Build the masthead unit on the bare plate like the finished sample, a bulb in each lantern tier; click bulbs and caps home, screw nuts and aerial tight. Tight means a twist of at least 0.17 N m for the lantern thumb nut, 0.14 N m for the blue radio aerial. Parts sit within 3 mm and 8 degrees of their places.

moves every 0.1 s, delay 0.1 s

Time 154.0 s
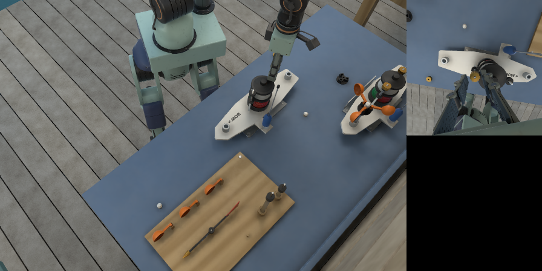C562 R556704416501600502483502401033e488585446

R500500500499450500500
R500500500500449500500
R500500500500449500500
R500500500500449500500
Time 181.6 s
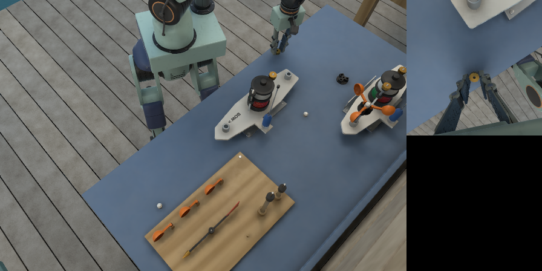C562 R571733470501600501412501453023e518596440

R493454483500461501500
R489456477500460501500
R486460472499459501500
R485468469499462502500e461490499
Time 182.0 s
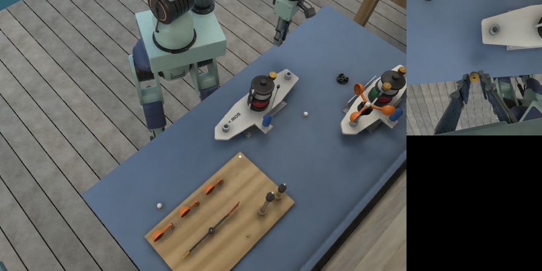C562 R568713462501600501453502412023e499588438

R485474468500465502500e467493502
R486479468500468502500e471493509
R485484469500470501500e476495508
R485487470500471501500e478497502
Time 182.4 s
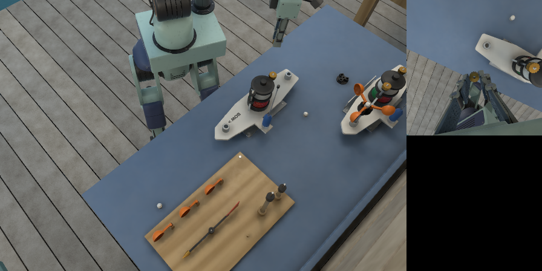C562 R561702448500600501504501400023e485585440

R484488465500468501500e477502484
R481488458500463501500e472509460
R479489453501461501500e468516448
R479491452501459501500
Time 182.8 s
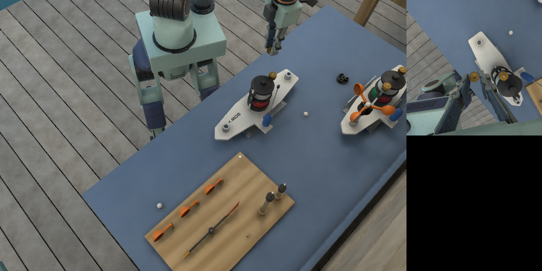C562 R555697434501600501546501411023e476587432

R479493454500459501500
R479494453499460501500
R481498456499463500500
R484504462500467501500
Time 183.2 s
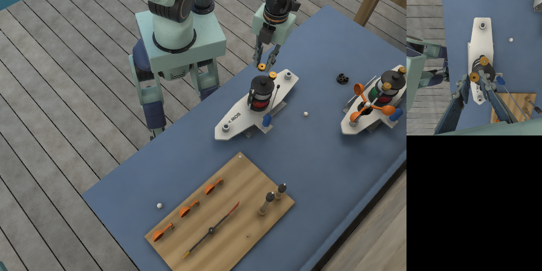C562 R544693411501600501592500461023e457602406

R489508474500475501500
R494512486499483501500
R497510494499490500500
R500504499500496500500
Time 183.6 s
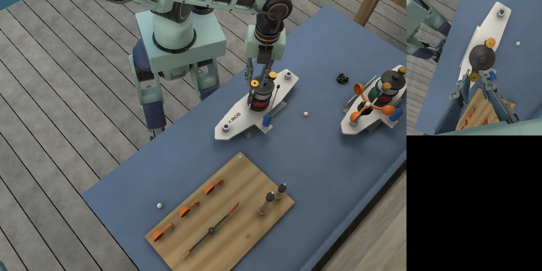C562 R539697401500600501600500494023e453609399

hold
R500500500
hold
R500502500
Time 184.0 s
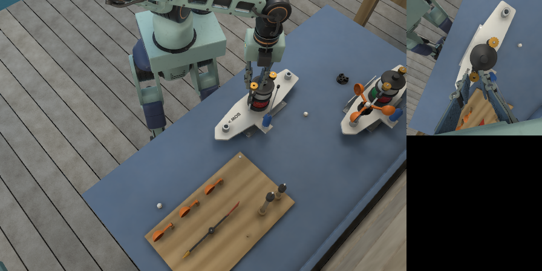C562 R539698400500600501600500496023e454609399

R501505500500500499500
R502507500501500498500
R500506500
R500506500
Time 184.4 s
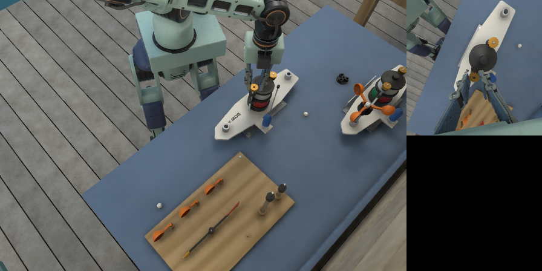C562 R539700400502600502600498496023e453610398

R500506500
R500505500
R500504500
R500503500
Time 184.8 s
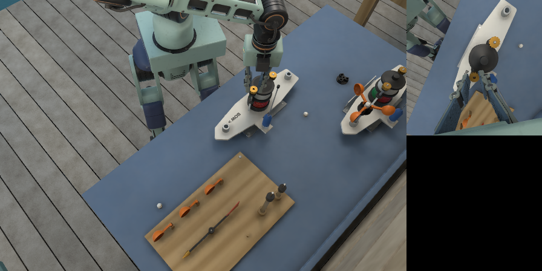C562 R539702400502600502600498496023e454610397

R500504500
hold
hold
R500501500500522500500
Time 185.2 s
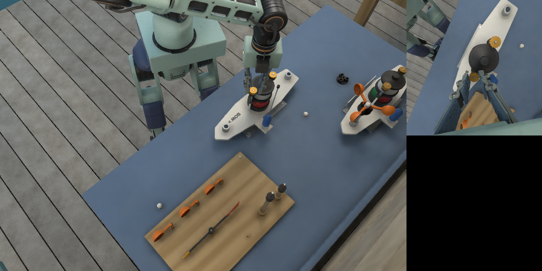C562 R539703400502600502600499496023e454610397

R500501501500545500500
R500501501500554501500
R500501501500555501500
R500501501500554501500
